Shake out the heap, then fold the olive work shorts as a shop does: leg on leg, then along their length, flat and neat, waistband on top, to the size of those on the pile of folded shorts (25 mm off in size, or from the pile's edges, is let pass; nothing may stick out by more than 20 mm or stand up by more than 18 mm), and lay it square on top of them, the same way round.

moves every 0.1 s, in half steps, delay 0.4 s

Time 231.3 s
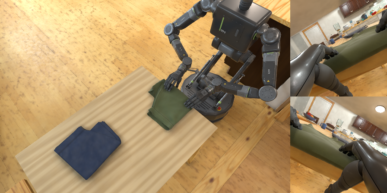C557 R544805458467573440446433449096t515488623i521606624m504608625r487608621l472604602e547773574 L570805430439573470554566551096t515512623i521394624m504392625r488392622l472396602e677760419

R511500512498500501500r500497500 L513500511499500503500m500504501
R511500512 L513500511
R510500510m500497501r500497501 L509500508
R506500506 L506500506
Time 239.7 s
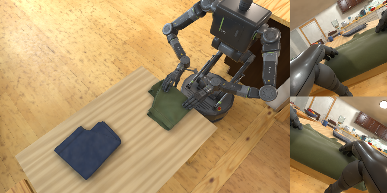C557 R540799455471577443443438445096t515488623i521606624m504606626r488607622l472604602e543769571 L566800426442577473557562554096t515512623i521394624m504394626r487395622l472396602e675755416

R512462514507498496500 L513464511505502493500
R503456505511494491500 L505456504507506489500
R495448499515490489500 L496448498510510485500r500499499
R489442493516486488500 L490440494512514484500
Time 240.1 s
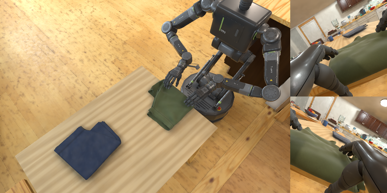C557 R543793458473579445441441444096t515488623i521606624m504606626r488607622l472604602e541767572 L569793429444579475559559556096t515512623i521394624m504394626r487394622l472396602e677751414

R486442492517486486500e459438484 L487438494512514481500e492434474
R486446487517486486500 L485442495512514481500e487432477
R484452488518486487500 L483450494512514481500
R482464485516486488500 L481464490511514482500
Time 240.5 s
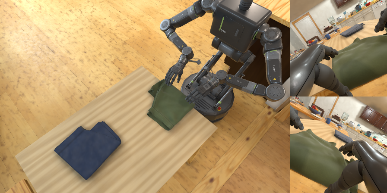C557 R544784459480585451441450437096t515488623i521606624m504606626r488607622l472604602e535759571 L570785430450585483566550556096t515512623i521394624m504394626r487394622l472396602e678743411

R480474481516488491500 L480472489509514483500
R476482474517486493500 L474482483506514483500
R473482469517486493500 L467484478506512483500
R468486463517488493500 L459486473506512483500
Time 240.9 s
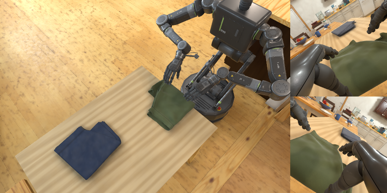C557 R541774456493592460444464426096t515488623i521606624m504607626r488607622l472604602e528748567 L567774429460592495577536552096t515512623i521394624m504394626r487393621l472396602e675730407

R465486458517488493500 L454486468504512484500e457460501
R460488454516486496500 L450488464504514484500e446460506
R462490453516486496500 L449490462505512485500e443468509
R467494459513490495500 L456494467505510488500
